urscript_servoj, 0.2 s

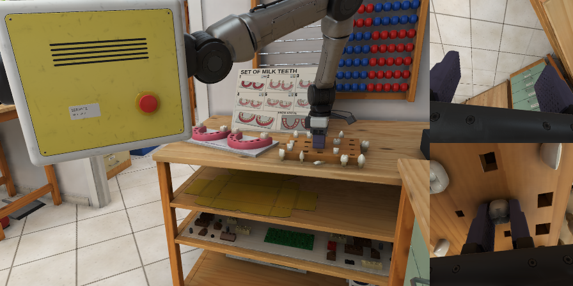R joints 14 114 -77 104 113 -28 -66, 158 -671 821, -1 0 -100, -72 69 0, 21. L joints 108 20 -86 102 109 -96 84, 449 15 1140, 0 0 -100, 0 -100 0, 94. Torso joints 296. Base. Camera -673 18 1196, 89 -32 -32, -36 -93 -6
servoj([0.2414, 1.9920, -1.3502, 1.8230, 1.9690, -0.4888, -1.1529]) # right
rq_move(199) # right
servoj([1.8839, 0.3480, -1.4979, 1.7815, 1.8986, -1.6805, 1.4629]) # left
rq_move(0) # left
set_torso([0.296])
set_base([0.000, 0.000, 0.0000])

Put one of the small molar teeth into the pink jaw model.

servoj([0.2710, 2.0454, -1.3466, 1.8510, 1.9986, -0.5265, -1.1787]) # right
rq_move(220) # right
set_base([0.000, 0.000, 0.0001])
